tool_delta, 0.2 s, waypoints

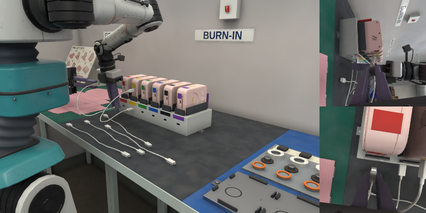R -198 303 1070, 12 99 12, 68 0 -73, 15. L -308 221 1142, 92 6 -38, 7 -100 0, 12. Base. Camera 349, 0 28 96, 100 0 0

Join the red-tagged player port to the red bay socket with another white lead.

R508500501500500500485 L496497502494489503488 B500500500
